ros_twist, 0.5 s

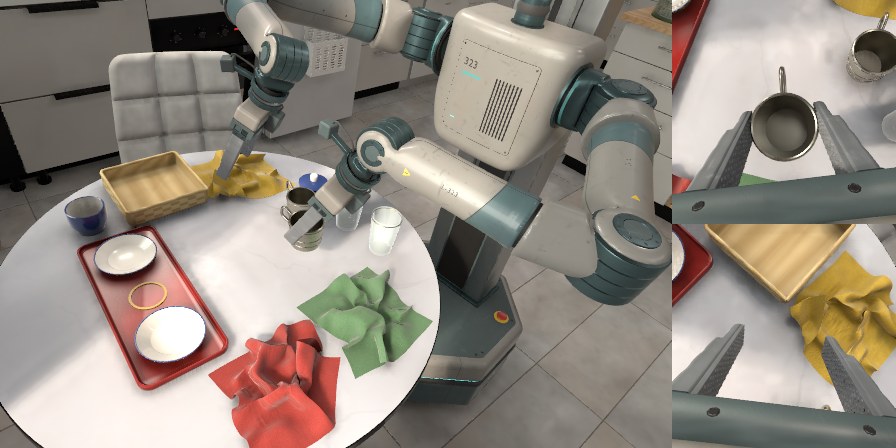R 607 -267 869, 19 -35 -92, -88 -47 0, 87. L 603 -50 841, 15 -48 -87, -95 -30 1, 66. Camera 1058 428 1409, -58 -50 -64, -72 69 11

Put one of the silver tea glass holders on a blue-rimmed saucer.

right_twist: {linear: {x: -0.047, y: 0.039, z: 0.000}, angular: {x: -0.01, y: -0.01, z: -0.16}}
right_gripper: {position: 0.087}
left_twist: {linear: {x: 0.130, y: 0.002, z: 0.010}, angular: {x: -0.01, y: 0.00, z: 0.52}}
left_gripper: {position: 0.064}
